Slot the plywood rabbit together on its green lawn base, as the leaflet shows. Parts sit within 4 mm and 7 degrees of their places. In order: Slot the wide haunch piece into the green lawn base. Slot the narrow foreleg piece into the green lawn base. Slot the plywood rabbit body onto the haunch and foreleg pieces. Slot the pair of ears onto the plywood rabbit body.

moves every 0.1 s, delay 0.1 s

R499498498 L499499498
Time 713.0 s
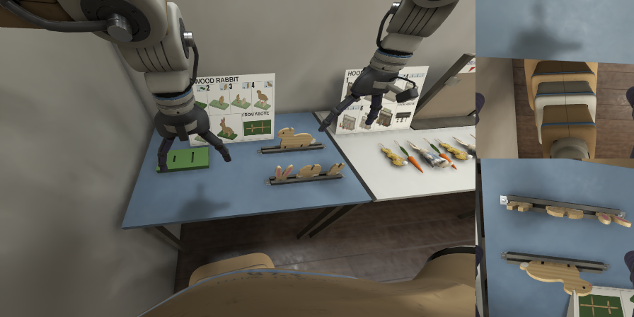C549 R577569341500600500402500481126t500426646i500574647e602491293 L475571309500600500598500519126t500575646i500426647e430491277 E489550

R499496498e497495500 L499496498
R499489498e494485498 L499490498e501494501
R499481499e492475496 L499482499e501487502
R499474499e491469495 L499475499e502481501
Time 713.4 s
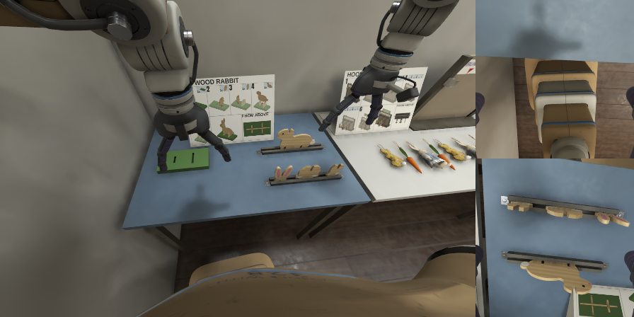C549 R576568341500600500402500481126t500426646i500574647e601491292 L475571309500600500598500519126t500575646i500426647e430492277 E489550

R499470498e490467495 L499470498e503478499
R499474498e493472497 L499475498e502480500
R499477499e494475499 L499477498e502481501
R499478499e495476500 L499479499e502482502
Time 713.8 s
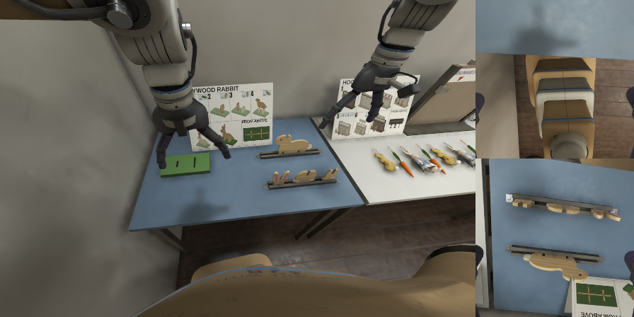C549 R576567342500600500402500481126t500426646i500574647e598487290 L475569310500600500598500519126t500575646i500426647e431493278 E489550

R499478499e496477500 L499479499e502482502
R500483498e499481503 L500483498e501485504
R499491498e500490504 L500491498e500493504
R499496499
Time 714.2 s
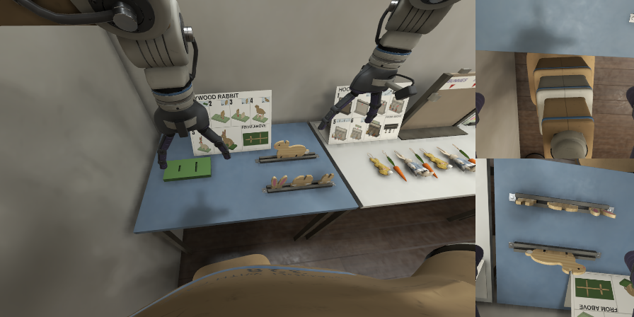C549 R576569342500600500402500481126t500426646i500574647e597486290 L475571311500600500598500519126t500575646i500426647e431494279 E489550

hold
hold
hold
hold
B501496494
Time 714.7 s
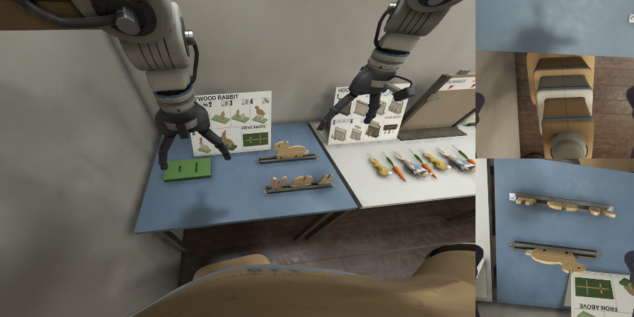C549 R576569342500600500402500481126t500426646i500574647e597486290 L475571311500600500598500519126t500575646i500426647e430494280 E489550

B502487482
B504477467
B505467452
B506459441
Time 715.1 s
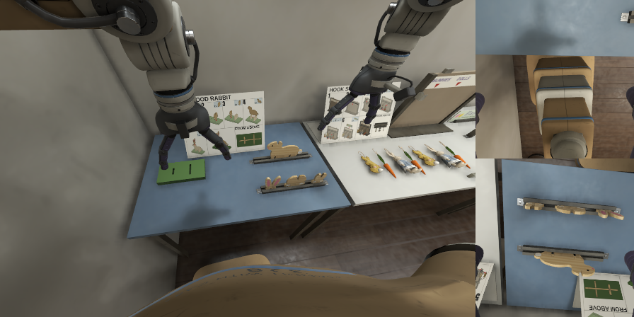C549 R577568343501600500402501481126t500426646i500574647e599486291 L475571311500600500598500519126t500575646i500426647e432494280 E489550

B506453433
B506449428
B506449427
B507450428
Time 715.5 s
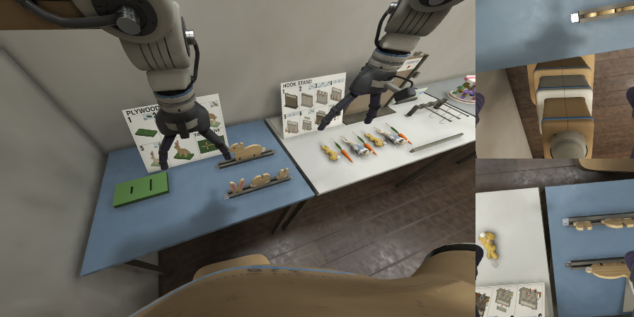C549 R576569342500600500402500481126t500426646i500574647e597486290 L475571311500600500598500519126t500575646i500426647e431494279 E489550

B506453433
B505461444
B504469455
B504478469
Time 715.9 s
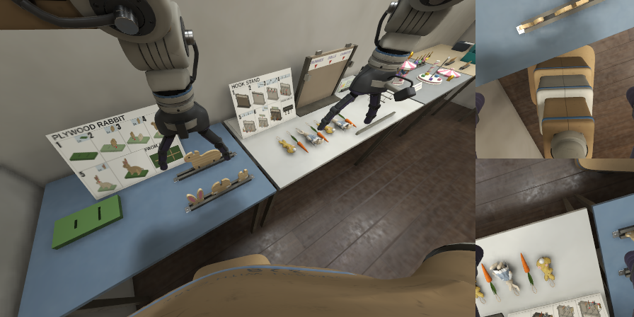C549 R576569342500600500402499481126t500426646i500574647e596485290 L474571310499600500598501519126t500575646i500426647e429494279 E488550

B502489484
B504494492
B512491488
B522483479
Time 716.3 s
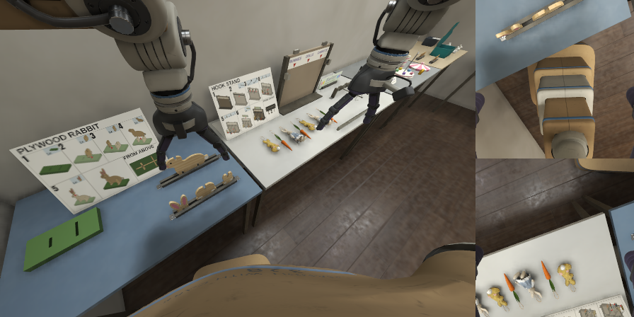C549 R575569342500600500402500481126t500426646i500574647e596485291 L474571311500600500598500519126t500575646i500426647e429494280 E488550

B529478472
B532476469
B530477471
B523482477
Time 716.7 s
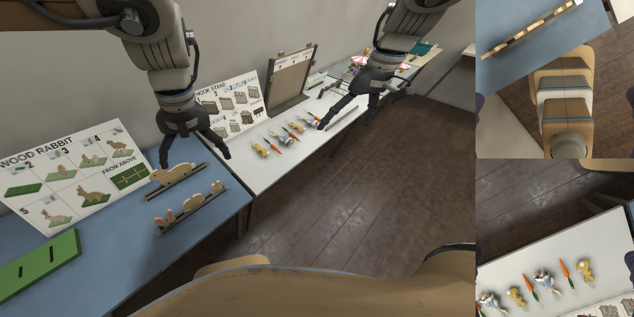C549 R576569343500600499402500481126t500426646i500574647e596486291 L475571311500600499598500519126t500575646i500426647e431494280 E489550

B513490487
hold
hold
hold
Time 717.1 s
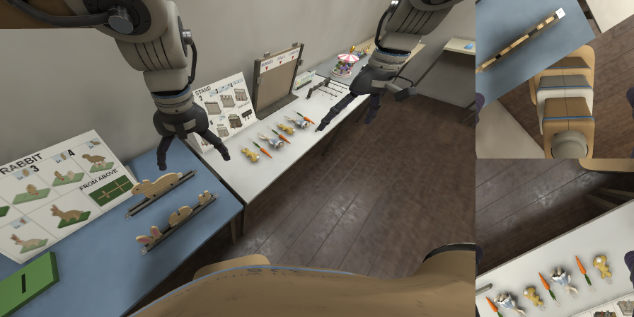C549 R576569341500600500402500481126t500426646i500574647e596485289 L474571310500600500598500519126t500575646i500426647e429494278 E488550

hold
hold
hold
hold
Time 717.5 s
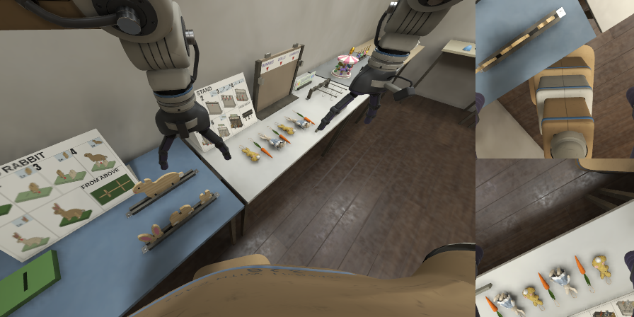C549 R576569343500600500402500481126t500426646i500574647e597486291 L475571311500600500598500519126t500575646i500426647e431494280 E489550

hold
L499499498 E509499
R500499499 E533497
E567494
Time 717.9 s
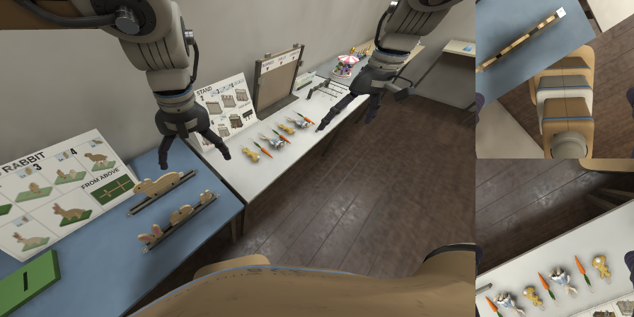C549 R577569342500600500402500481126t500426646i500574647e597486290 L475571311500600500598500519126t500575646i500426647e431494280 E489550

E601492
E625490
E635489
E628489
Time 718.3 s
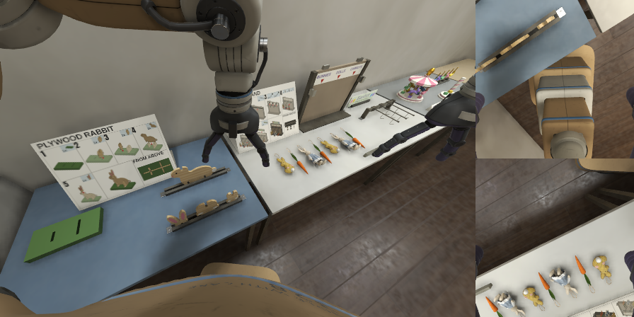C548 R610570308500600500401500516126t500426646i500574647e611486252 L504572314500600500599500484126t500575646i500426647e451495300 E509548

E607491
E573494
hold
hold
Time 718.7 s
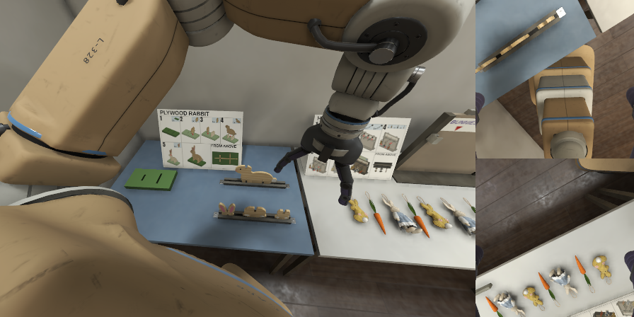C545 R633570247500600500420500561126t500426646i500574647e607487197 L541572302500600500580500440126t500575646i500426647e489495314 E537546

hold
hold
hold
hold
L497500500500501500500t500499500i500501500
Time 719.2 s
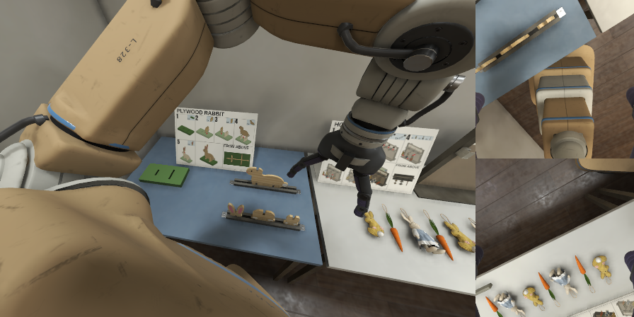C545 R633570239500600500424500565126t500426646i500574647e605487191 L546573299500600500576500435126t500575646i500426647e493495314 E540546

L494508503500505500500t500488500i500512500
L491517506500509500500e497505510
L489522508500512500500t500489500i500511500
L488524509500514500500t500493500i500510500
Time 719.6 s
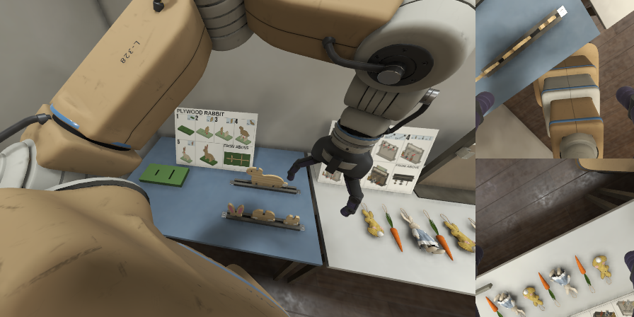C545 R633571239500600500424500565126t500426646i500574647e605487191 L543578301499600500570501428110t500564646i500437647e493497317 E540546

L488524509500515499500t500494500i500511500
L487525509500515499500t500495500i500511500
L487525509500515500500t500494500i500511500
L488526510500515500500t500493500i500511500
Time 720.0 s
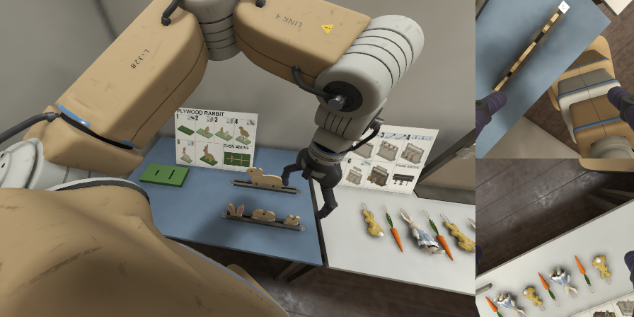C545 R633571239500600500424500565126t500426646i500574647e605487191 L539589305500600500553500415091t500556646i500449647e491501323 E540546

L488526509500515500500t500493500i500511500
L488525509500514500500t500492500i500511500
L487525509500514499500t500492500i500512500
L487526510500515499500t500492500i500512500
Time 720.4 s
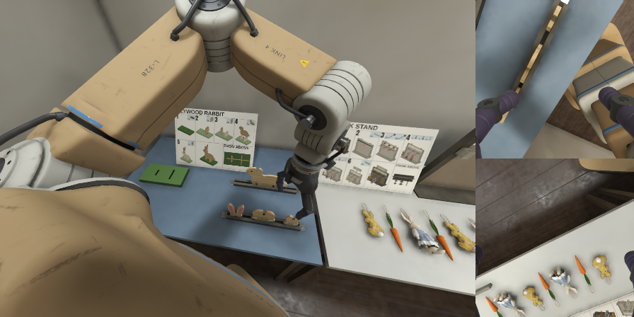C545 R633571239500600500424500565126t500426646i500574647e605487191 L535600309500600500533500406070t500547646i500461647e489507328 E540546

L487526510500515500500t500492500i500512500
L488525509500514500500t500492500i500511500
L488525509500515500500t500489500i500506500
L488525509500515499500t500488500i500504500
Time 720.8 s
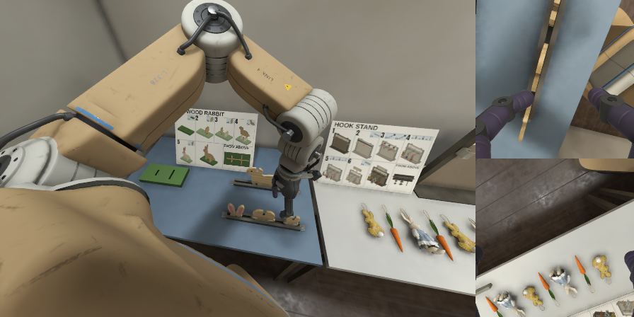C545 R633571239500600500424500565126t500426646i500574647e605487190 L530612313500600500512500401047t500538646i500474647e488513332 E540546

L488526509500514499500t500488500
L489526509500514500500t500495498i500510497
L490525508500513500500t500495500i500501500
L491524506500511499500t500498500i500499500
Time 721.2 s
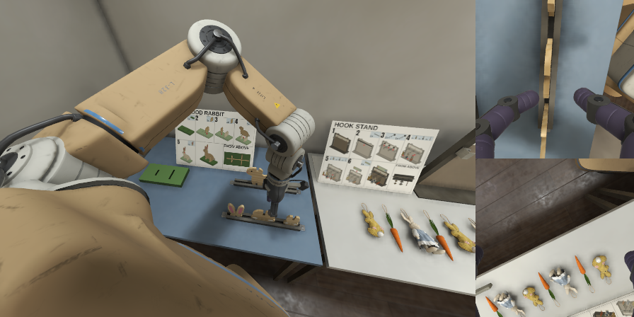C545 R633571239500600500424500565126t500426646i500574647e606487190 L526623317500600500491500400029t500526646i500480646e487519336 E540546

L493522504500507499500
L495518503
L497510502
L498502500
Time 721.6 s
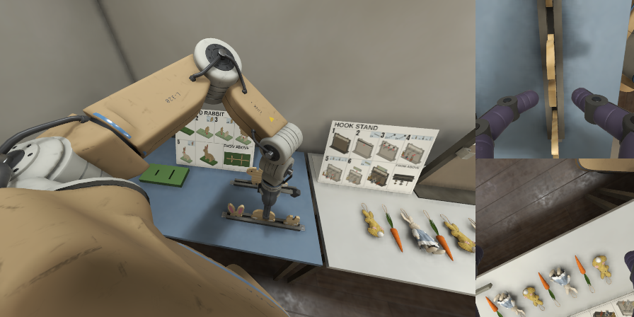C545 R633571239500600500424500565126t500426646i500574647e606487190 L524632319500600500482500402030t500524646i500477647e487526338 E540546

hold
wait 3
L498498500
hold
hold
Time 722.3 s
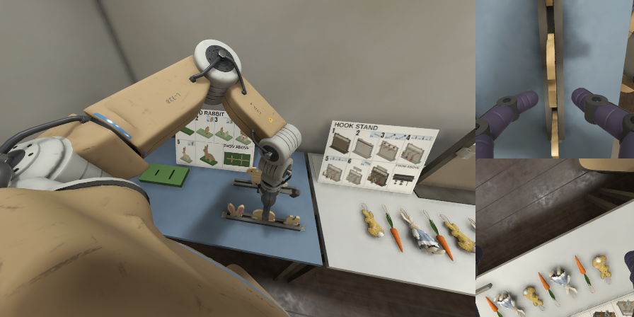C545 R633571239500600500424500565126t500426646i500574647e605487190 L524632319500600500482500402030t500524646i500477647e486527338 E540546

hold
L500505500
L501513501
L500520501
L499524501
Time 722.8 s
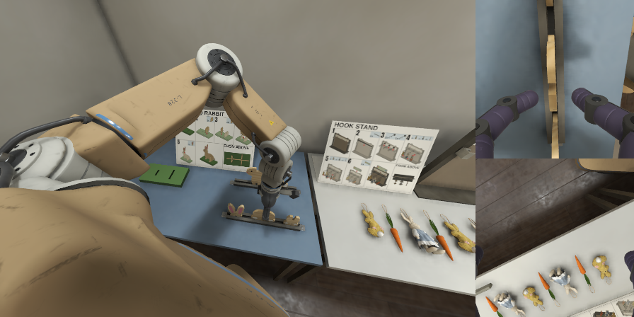C545 R633571239500600500424500565126t500426646i500574647e606487190 L524635319500600500482500402030t500524646i500477647e487529338 E540546

L499526500501500500500
L499524500t500495500i500505500
L498521499
L499515500t500495500i500505500
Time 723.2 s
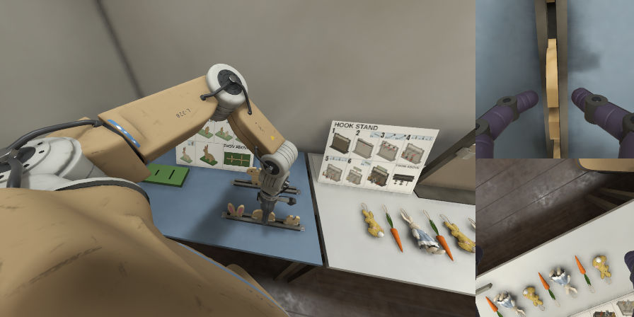C545 R633571239500600500424500565126t500426646i500574647e605487190 L524646319500600500482500402029t500523646i500478647e490537336 E540546

L498508500t500495500i500505500
Lt500495500i500505500
Lt500495500i500505500
Lt500495500i500505500
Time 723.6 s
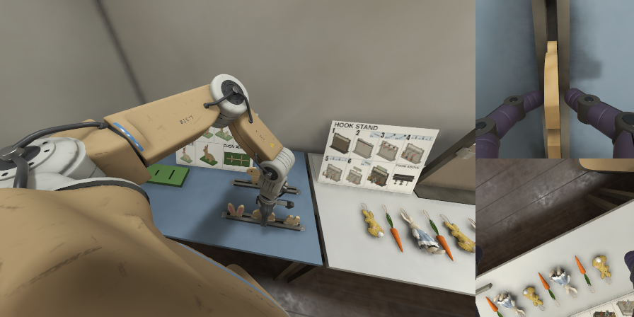C545 R633571239500600500424500565126t500426646i500574647e605487190 L524651319500600501482500402016t500516646i500484647e490541336 E540546

Lt500495500i500505500
Lt500495500i500505500
Lt500495500i500505500
Lt500495498i500508497
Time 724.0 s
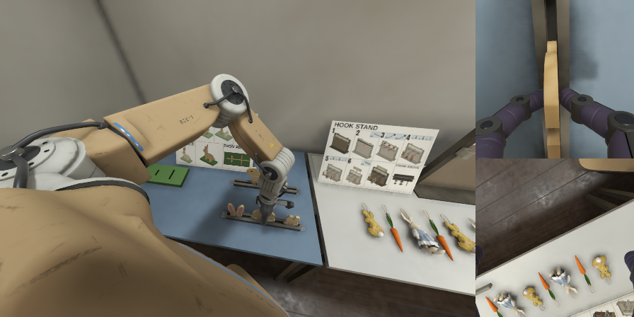C545 R633571239500600500424500565126t500426646i500574647e605487190 L524651319500600501482501402006t500511646i500488647e490541336 E540546

Lt500486493i500522489
Lt500478487i500533479
L499497500t500476485i500535476
L499486500t500476486i500536477
